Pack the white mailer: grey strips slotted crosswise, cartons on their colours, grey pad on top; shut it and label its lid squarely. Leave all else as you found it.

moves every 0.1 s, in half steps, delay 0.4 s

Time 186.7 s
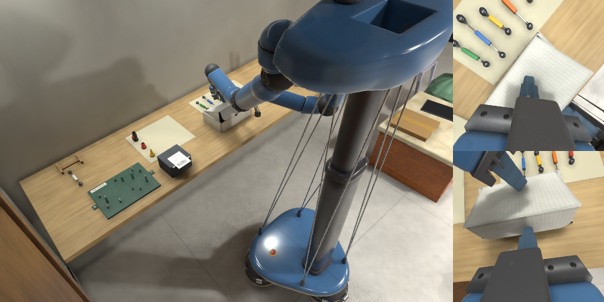C544 R504764601460580544574500567000e603724551 L486763621521594526593488466000e507700534

R489514516498498498500 L490508512
R489514516497498496500 L490508512
R493512514 L494510511
R495508507 L497508507
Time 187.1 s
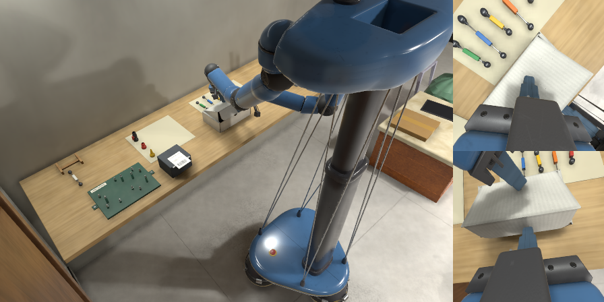C544 R503765603461581544574500567000e602724551 L485763623521594526593488466000e506698536

R496508503 L500508502
R500504500 L500508502
R502500500 L500510502
R504500497 L500508502
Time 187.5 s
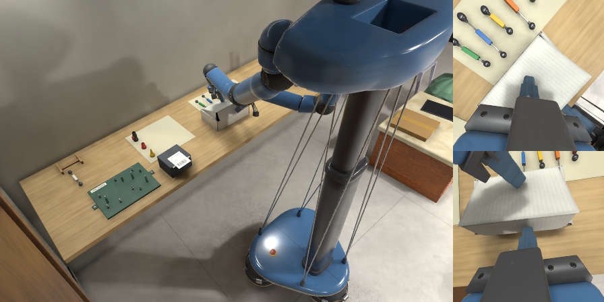C544 R502768605462582543574500567000e600724552 L484764624522594526593488466000e505695538

R505498495 L500506502
R511494494 L500508502
R517488493 L500510500
R529478492 L502510500500500500500
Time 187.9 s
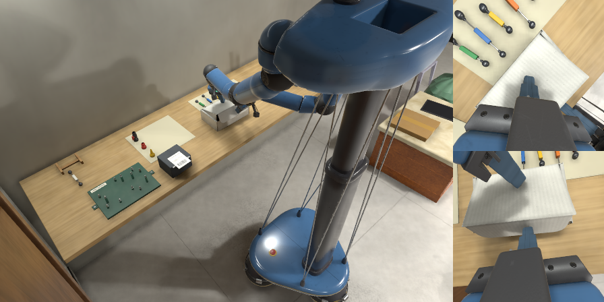C544 R503768604461582543574500568000e601724552 L484765624522594526593488466000e505695538

R540468494 L502512500
R551458502 L502512500
R559450510 L502512500
R563446520 L500514500
